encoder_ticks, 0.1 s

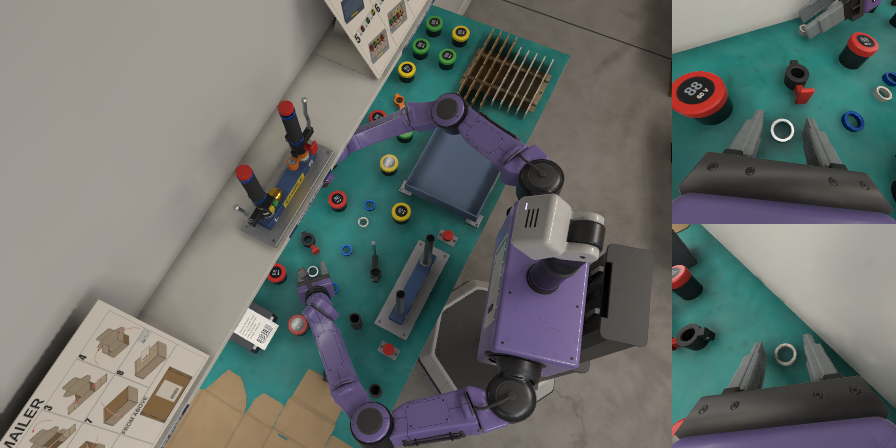R joints 83 42 68 62 140 30 -70, 712 -234 22, 55 54 -64, 70 -72 -1, 53. L joints 83 31 70 84 96 20 -23, 608 0 22, 38 -67 -65, -87 -49 0, 55. Torso joints 717. Base. Camera 290 348 1556, 17 -31 -94, -97 -24 -10
2997,2525,2825,2756,3641,2384,1249,53,2997,2401,2847,3006,3140,2275,1791,55,717,0,0,2048

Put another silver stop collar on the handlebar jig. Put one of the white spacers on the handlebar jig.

2996,2525,2826,2754,3641,2385,1248,13,2996,2401,2847,3005,3141,2275,1790,15,717,0,0,2048
